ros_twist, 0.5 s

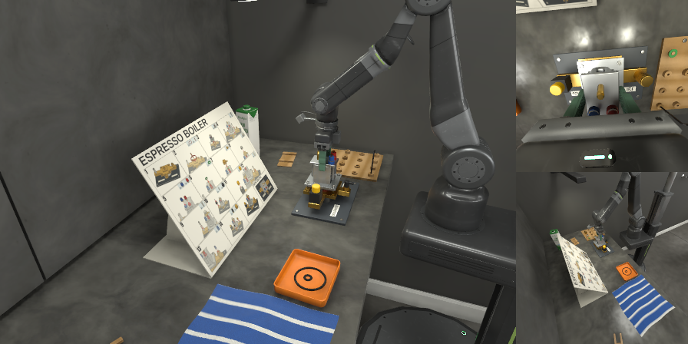R 454 -12 138, 0 0 -100, 14 -99 0, 58. Base. Camera 83 992 664, 47 -75 -46, -86 -51 -4

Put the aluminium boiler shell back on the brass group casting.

twist: {linear: {x: 0.004, y: 0.001, z: -0.013}, angular: {x: 0.00, y: 0.00, z: 0.00}}
gripper: {position: 0.048}
cmd_vel: {linear: {x: 0.000, y: 0.000}, angular: {z: 0.000}}
